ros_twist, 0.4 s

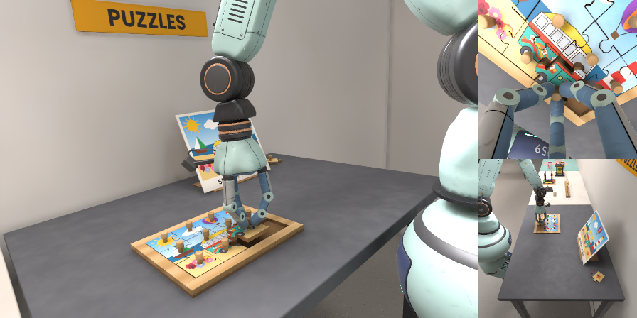R 326 66 52, -8 3 -100, -3 -100 -3, 8, tips 0 -13 146, 10 5 146, -11 6 146. Base. Camera 52 515 292, 51 -83 -23, -86 -51 -8

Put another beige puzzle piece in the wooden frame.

twist: {linear: {x: 0.002, y: -0.002, z: -0.004}, angular: {x: 0.02, y: 0.01, z: 0.00}}
gripper: {position: 0.000}
thumb: {thumb_x: 0.000, thumb_y: 0.000, thumb_z: 0.000}
index: {index_x: 0.000, index_y: 0.000, index_z: 0.000}
middle: {middle_x: 0.000, middle_y: 0.000, middle_z: 0.000}
cmd_vel: {linear: {x: 0.000, y: 0.000}, angular: {z: 0.000}}
